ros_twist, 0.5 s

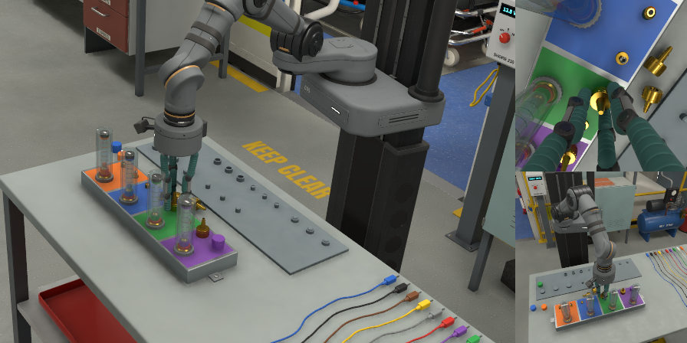R 603 164 59, 0 -1 -100, -18 -98 1, 26. Base. Camera 1233 1496 990, -46 -74 -50, -87 48 9

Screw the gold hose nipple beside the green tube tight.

twist: {linear: {x: 0.000, y: 0.001, z: 0.000}, angular: {x: 0.01, y: -0.01, z: -0.43}}
gripper: {position: 0.016}
cmd_vel: {linear: {x: 0.000, y: 0.000}, angular: {z: 0.000}}
